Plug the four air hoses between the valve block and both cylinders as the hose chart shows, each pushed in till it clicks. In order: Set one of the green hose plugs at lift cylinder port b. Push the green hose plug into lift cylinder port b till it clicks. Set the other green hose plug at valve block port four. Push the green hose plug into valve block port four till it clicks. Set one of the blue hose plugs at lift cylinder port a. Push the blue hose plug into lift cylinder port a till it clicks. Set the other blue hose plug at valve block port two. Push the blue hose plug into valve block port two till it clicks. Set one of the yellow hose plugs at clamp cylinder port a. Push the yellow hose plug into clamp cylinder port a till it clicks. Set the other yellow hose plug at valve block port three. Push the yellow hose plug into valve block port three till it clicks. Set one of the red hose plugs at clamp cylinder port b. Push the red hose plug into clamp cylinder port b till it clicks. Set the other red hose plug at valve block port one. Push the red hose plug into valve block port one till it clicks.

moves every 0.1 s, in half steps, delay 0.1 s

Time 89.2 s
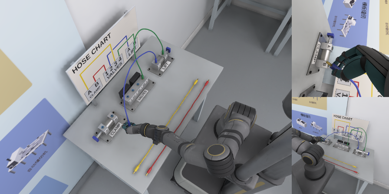C559 R463764365464558573407481469008t514526604i522546605m505548604e550692299

R491468605541480485500
R496470619540480483500
R503476629536482485500
R509484634531484489500
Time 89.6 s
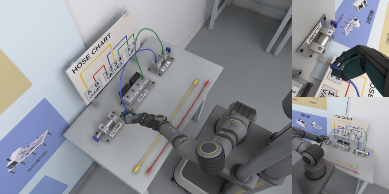C559 R460758381459542581410496456008t514526604i522546605m505548604e542694304

R517498637527488496500
R523508635521490504500e431556573
R527518625517494509500e438566572
R524524611513496510500e448568567
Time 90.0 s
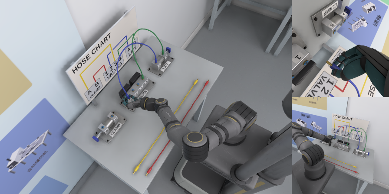C559 R461756402454530583414507450008t514526604i522546605m505548604e531699315

R522524591510498510500
R518522572507498510500
R512514547506500509500
hold
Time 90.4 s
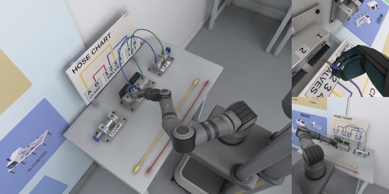C559 R465760418451522584415505448008t514526604i522546605m505548604e524709325

hold
R500500503500500500500
hold
hold
hold
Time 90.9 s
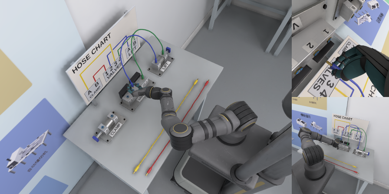C559 R465761421450520584414504448008t514526604i522546605m505548604e523711328

R500508503503500509500t502522492i495488495m500492496
R499518501507500516500
R500526503508500523500
R501530501510500524500
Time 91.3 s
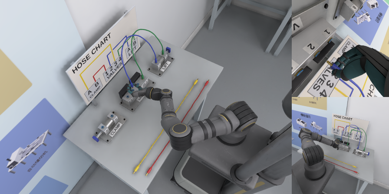C559 R465763421449514585414500448008t514527604i519547605m506548604e522715329

R501528501510500521500
R501526501507500516500
R501518501
hold
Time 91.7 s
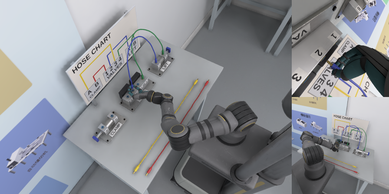C559 R465766421448506585415494448008t514527604i518548605m506548604e522720330

hold
Rt501521492
hold
hold
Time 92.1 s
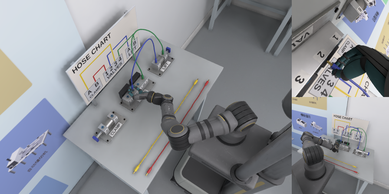C559 R465767421448505585415493448008t513527604i518547605m506548604e522721331

hold
hold
hold
hold
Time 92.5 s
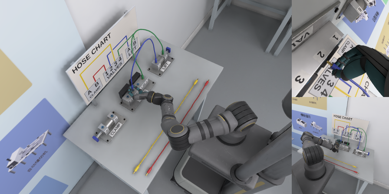C559 R465767421448505585415493448008t513527604i518547605m506548604e522721331

hold
hold
Rt501520492i499488495
hold
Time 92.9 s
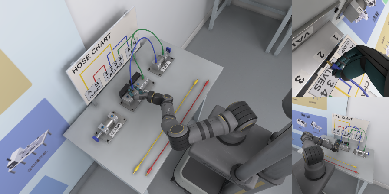C559 R465767421448505585415493448008t513527604i519547605m506548604e522721331

hold
hold
hold
R501502501
R504506501
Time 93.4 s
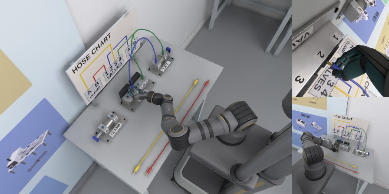C559 R465767421448505585415493448008t513527604i519547605m506548604e522721331

R504508501
R504508501
R501508501
R501506501499500499500
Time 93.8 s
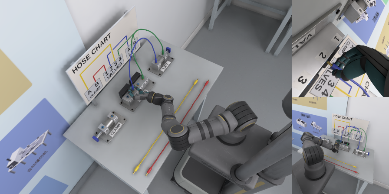C559 R465768421448505585415493448008t513527604i519547605m506548604e522722331

R501506501497500497500
R500506503496500496500
R500506503496500493500
R499506504494500491500
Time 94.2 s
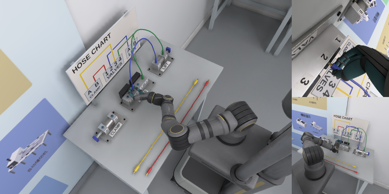C559 R465769421448507585415494448008t513527604i519547605m506548604e522722331

R500508503494500491500
R500510503
R501514501
R501516501
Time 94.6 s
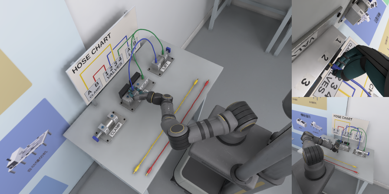C559 R465770421448511585415496448008t512527604i519547605m506548604e522721331

R503516503
hold
hold
hold
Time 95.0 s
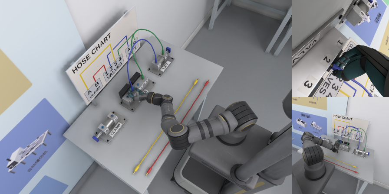C559 R465771421448511585415496448008t511527604i519547605m506548604e521721331

hold
hold
hold
R500500503500500500500
hold
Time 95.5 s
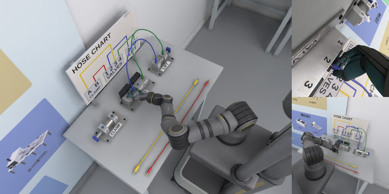C559 R465771421448511585415496448008t511527604i519547605m506548604e522721332

hold
hold
R501500501
Rt504520493
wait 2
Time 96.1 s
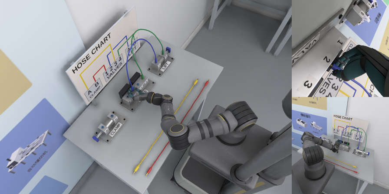C559 R465771421448511585415496448008t512527604i519547605m506548604e521721331

Rt503518494i499490497m499492497
Rt501508498i500496499m499497499
Rt500499500i499500500m500501500
Ri499501500
Rt500499500i499502500m501502500
R500500503t500498500i500502500m500502500
Rt500496500i500505500m500505500
Rt501494500i500508499m500506500
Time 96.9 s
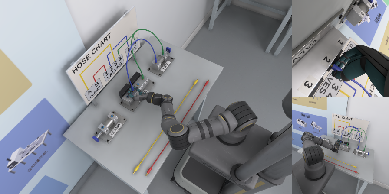C559 R465771421448511585415496448013t512524605i519550606m506551605e522721331

Rt501497500i501507499m500505500
Rt501499500
Rm499502500
R501498501490500493500t500501500
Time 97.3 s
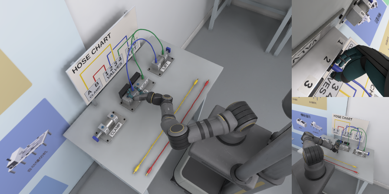C559 R465771421448511585415496448024t512520605i520557605m506557605e521721331

R501496504478500486500
R501492504466500477500
R503488506461500474500
R501484504459500473500
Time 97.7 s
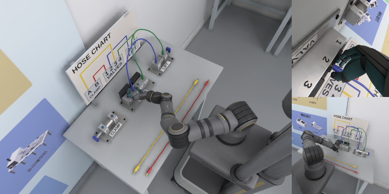C559 R465771422449522583414496449024t512521605i520558605m505558605e521717332

R503480506458500474500
R500480506458498474500
R501480507456498473500
R499480507458498471500e507440541
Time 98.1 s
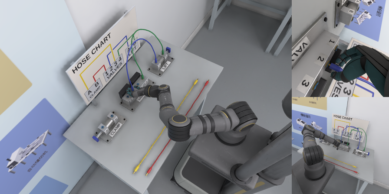C559 R465770422454548575414497449024t512521605i520558605m505558605e521705336

R499480507458498471500e507450541
R501482507459500473500
R501482507459500473500
R501484507461500474500
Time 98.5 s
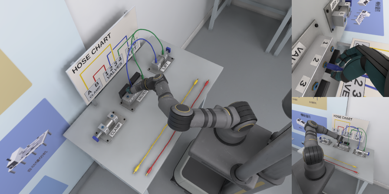C559 R465767422463570561414499449024t512521605i520558605m505558605e522696343

R499484507463498477500
R500490506475500483500
R501494504486500491500
hold
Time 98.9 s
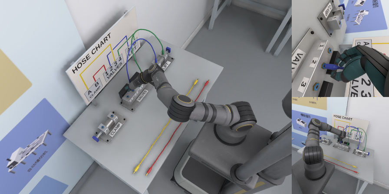C559 R465766422473585545414500449024t512521605i520558605m505558605e523693350

hold
hold
R500500500t500503500i500497500m500497500
Rt501506499i500498500m500498500
R500500497t500502500i500499500
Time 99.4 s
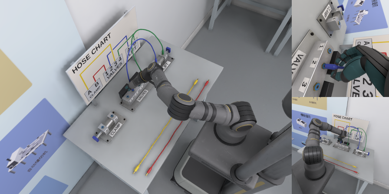C559 R465765422474586543414500449023t512521605i520557605m505557605e523693351

Rt500504500i500496500m500496500
R500498500
Rt500504500i500496500m500496500
Rt500504500i500496500m500496500
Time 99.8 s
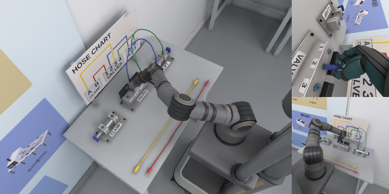C559 R465765422474586543414500449014t513526604i520553605m505553605e523693350

Rt500504500i500496500m500496500
Rt500504500i500496500m500496500
Rt500504500i500495500m500496500
Rt500499500i500499500m500496500
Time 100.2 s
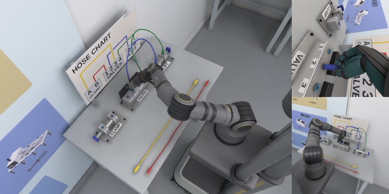C559 R465765422474586543414500449006t513530605i520549605m505549605e523693350

Rt500499500m500496500
Ri499501500m500495500
Rt501510497i499495498m500498498
Rt502518494i498491497m500495496
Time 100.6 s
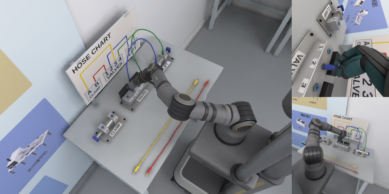C559 R465765422474586543414500449005t513529605i520549605m505545606e523692350

Rt502521492i498489496m499493495
R501504501m499493496
R501510501
R503514503
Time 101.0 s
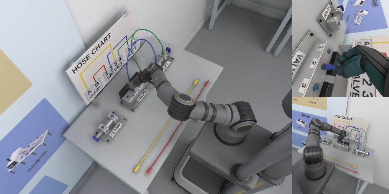C559 R465765422474586543414500449001t513533604i520547605m505544604e523692350

R501518504t502520491i498489496m500492496
R501524504t502515494i498492497m500495497
R501528504t501509497i499494498m500497499
R503530506t501506498i499496499m500499500
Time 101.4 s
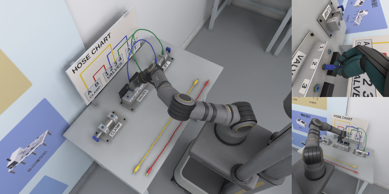C559 R465766422474586543414499449000t512533604i520547605m505544604e523693351

R501532507
R501532507
R500528503
R500520503t505509497i499494498m500496498
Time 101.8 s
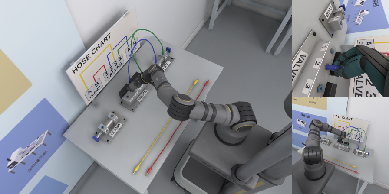C559 R465768422474586543414500449003t509532604i520548606m505546605e522694351

hold
Rt505511497i498493498m500495498
Rt505512497
Rt506513496i498493497m500495497
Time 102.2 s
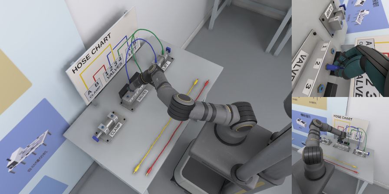C559 R465768422474586544414500449002t508532604i520548606m504546605e522694351

Rt506514495i498492497m500494497
Rt506515495
R500514503t506516495i498491497m500493497
R500508503t507517494
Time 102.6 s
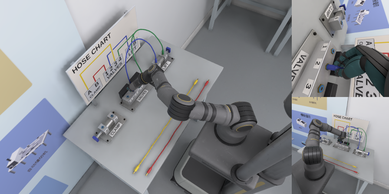C559 R466769422474586544414500449002t508532603i520548605m504546605e522694351

R500502503t507518493i498490496m500492496
R500498503t507519493i498489496m500491496e499504499
R500496503t506516493i498491496m500493496
R500496503t505505498i499499499m501501499
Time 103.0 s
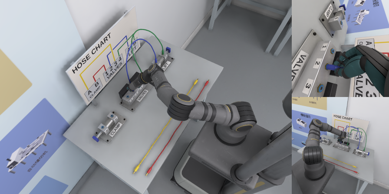C559 R466768422474586543414500449001t509533604i521548606m504546605e522694351

Rt504492500i500507499m501510500
Rt503487501i499510500m501512500
Rt503486501i499510500m501512501
Rt501491500i499506500m500506500
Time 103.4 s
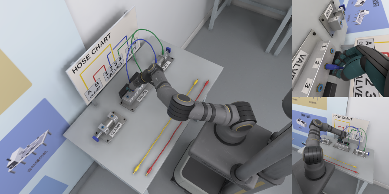C559 R465768422474586543414500449022t513523604i520557605m505557605e522694351

Rt500497500i500502500m500502500
hold
hold
hold
R512492477500502503500
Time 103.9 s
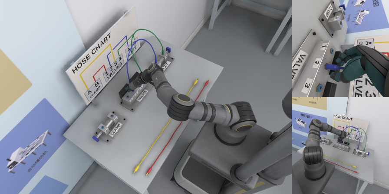C559 R465768422474586543414500449027t513519604i520559605m505559605e522694351

R523484452500506506500
R532478424503512514500
R536476408504518521500e535450404
R531480406505522528500e539460400
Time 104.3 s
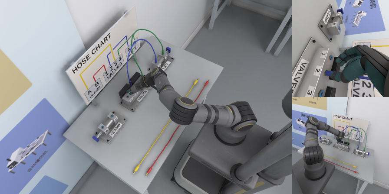C559 R469765413471584546412495453027t513519604i520559605m505559605e526687341

R523486413505526534500e539474400
R516490422507530535500e539490406
R513492428508532537500
R512492429508532537500
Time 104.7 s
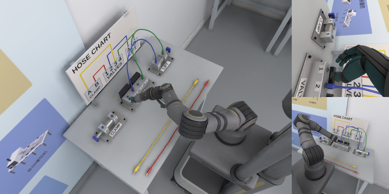C559 R472762400464577552408481465027t513519604i520559605m505559605e531684329

R509494429507532538500
R509494427505532540500
R506494421502532540500
R504496410494532537500
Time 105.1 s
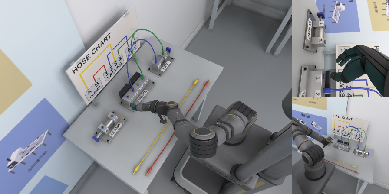C559 R473761389459567562410462480027t513519604i520559605m505559605e538687313

R501500398486532534500
R498504390476530529500e586520424
R495506384469526528500
R495508381463524525500
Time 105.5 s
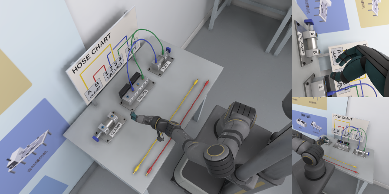C559 R473761370457565563418443502027t513519604i520559605m505559605e553692297

R494510380459522521500
R494514383456520515500
R493516387455518508500
R492518398453516498500
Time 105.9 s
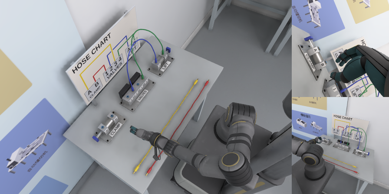C559 R473763352457573554424439522027t513519604i520559605m505559605e562691293

R492520412453512490500
R495522426455508483500
R495524438455506477500
R496524442456504476500
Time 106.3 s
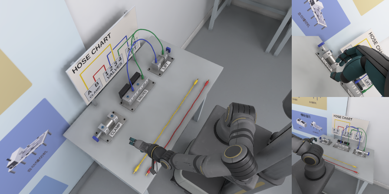C559 R472767337465586536424451542027t513519604i520559605m505559605e563684296

R495524446456502473500
R496524448458500474500
R495524449458500474500
R496522453459500476500
